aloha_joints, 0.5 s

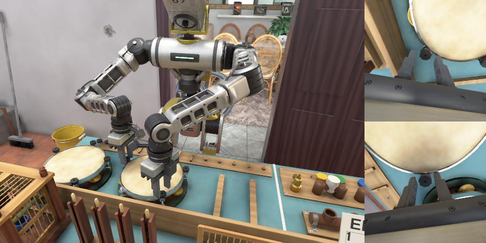R joints 48 35 -58 108 -120 104 157, 403 -144 878, 0 0 -100, 99 -12 0, 33. L joints 92 7 -112 61 -77 72 120, 534 37 898, 0 0 -100, -93 37 0, 36. Torso joints 432. Base. Camera 998 214 1398, -85 -21 -48, -25 97 0
[1.613, 0.124, -1.956, 1.068, -1.342, 1.262, 2.086, 0.33, 0.845, 0.611, -1.004, 1.894, -2.101, 1.821, 2.740, 0.30, 0.432, 0.000, 0.000, 0.000]

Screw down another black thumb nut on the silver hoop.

[1.580, 0.117, -1.967, 1.049, -1.356, 1.236, 2.080, 0.33, 0.915, 0.643, -1.094, 1.893, -2.047, 1.763, 2.144, 0.30, 0.432, 0.000, 0.000, 0.000]
